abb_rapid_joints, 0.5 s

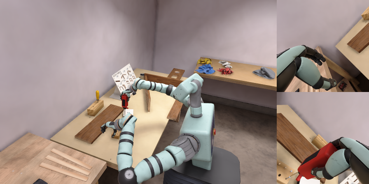R joints 76 59 -40 94 82 -94 73, 655 -231 974, 9 1 -100, 100 0 9, 38, tips 13 16 105, 17 68 106, 3 65 106. L joints 65 70 -28 128 84 -108 96, 539 222 1012, 26 0 -97, -97 0 -26, 48, tips 13 -9 104, 18 -70 105, 3 -70 106. Torso joints 168. Base. Camera 45 995 1787, 33 -82 -47, -92 -39 4
T_ROB_R: MoveAbsJ [76.3,59.0,-40.3,93.6,81.8,-94.2,73.2], vmax, fine, tool0;
T_ROB_R: g_MoveTo 37.6;
T_ROB_R: Set_thumb [12.8,16.0,104.6];
T_ROB_R: Set_index [17.3,67.8,106.0];
T_ROB_R: Set_middle [3.3,64.7,105.9];
T_ROB_L: MoveAbsJ [65.0,69.8,-27.7,128.3,83.6,-108.1,95.9], vmax, fine, tool0;
T_ROB_L: g_MoveTo 48.4;
T_ROB_L: Set_thumb [12.8,-8.8,104.4];
T_ROB_L: Set_index [17.8,-69.7,105.4];
T_ROB_L: Set_middle [3.4,-69.9,105.6];
Set_torso [168.0];
Set_base [0.0,0.0,0.0];

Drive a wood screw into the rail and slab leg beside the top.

T_ROB_R: MoveAbsJ [80.8,59.5,-39.8,92.0,86.5,-98.3,73.6], vmax, fine, tool0;
T_ROB_R: g_MoveTo 22.9;
T_ROB_R: Set_thumb [13.7,41.1,97.4];
T_ROB_R: Set_index [18.1,64.9,106.3];
T_ROB_R: Set_middle [3.7,50.3,102.2];
T_ROB_L: Set_thumb [13.4,-9.1,104.6];
T_ROB_L: Set_index [17.8,-69.8,105.4];
T_ROB_L: Set_middle [3.4,-70.0,105.7];
Set_base [-0.1,0.0,0.0];
